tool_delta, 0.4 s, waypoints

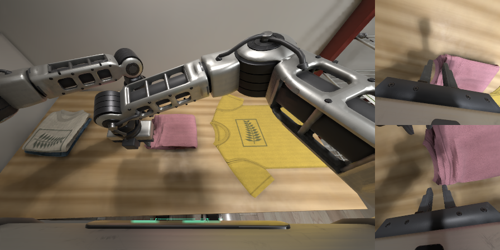R -152 407 217, -1 99 17, 100 0 2, 24. L -160 407 349, 0 100 0, 100 0 2, 24. Base. Head 0 54. Camera 1286, 0 81 58, 100 0 0

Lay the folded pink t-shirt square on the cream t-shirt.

R495516466500500500500 L494507466500500500500 B500500500
